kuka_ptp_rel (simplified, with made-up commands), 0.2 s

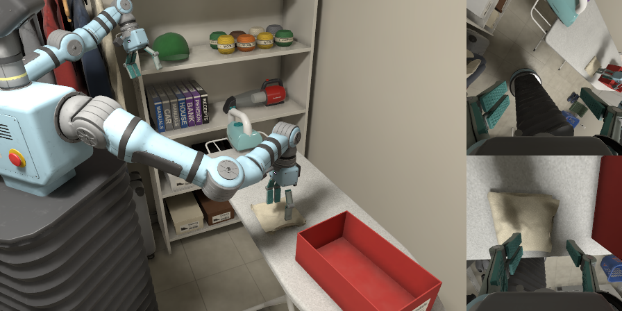R joints 16 61 73 57 -102 30, 311 -552 955, -9 0 -100, -71 -70 6, 80. L joints 100 -13 16 25 -114 15, 520 17 1235, -8 -34 -94, -12 -93 35, 120. Torso joints 428. Camera -481 -766 1624, 78 36 -52, 40 -92 -3

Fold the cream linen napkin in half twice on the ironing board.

R: PTP_REL {A1 -3.00, A2 1.16, A3 0.14, A4 2.34, A5 3.56, A6 0.13}
R: GRIP(52.3)
L: PTP_REL {A1 -0.21, A2 -0.04, A3 0.50, A4 -0.01, A5 -0.26, A6 0.15}
